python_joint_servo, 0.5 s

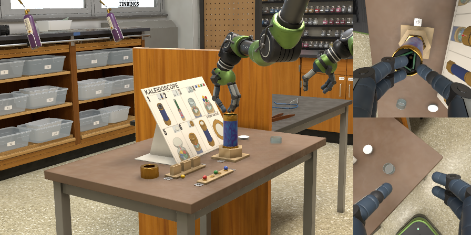R joints 47 -16 121 49 -82 73, 414 -429 232, 47 -28 -84, -61 -79 -8, 58, tips 0 -38 146, 12 37 146, -12 37 146. L joints -34 30 63 -20 -68 -139, 593 -95 185, -13 -1 -99, 99 6 -13, 13, tips 0 16 145, 12 -14 147, -12 -15 147. Torso joints 815. Base. Camera -581 1553 540, 64 -74 -19, -76 -65 -2
right.servo_j([0.826, -0.286, 2.110, 0.858, -1.432, 1.266])
right.gripper.move(0.058)
right.move_thumb(0.000, -0.038, 0.146)
right.move_index(0.012, 0.037, 0.146)
right.move_middle(-0.012, 0.037, 0.146)
left.servo_j([-0.592, 0.532, 1.102, -0.355, -1.189, -2.426])
left.gripper.move(0.013)
left.move_thumb(0.000, 0.016, 0.145)
left.move_index(0.012, -0.014, 0.147)
left.move_middle(-0.012, -0.015, 0.147)
torso.move(0.815)
base.move(0.000, 0.000, 0.000)

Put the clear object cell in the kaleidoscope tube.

right.servo_j([0.685, -0.176, 1.763, 0.932, -1.162, 1.208])
right.move_thumb(0.000, -0.039, 0.145)
left.servo_j([-0.597, 0.292, 1.484, -0.623, -1.310, -2.264])
left.move_index(0.012, -0.015, 0.146)
left.move_middle(-0.012, -0.015, 0.146)
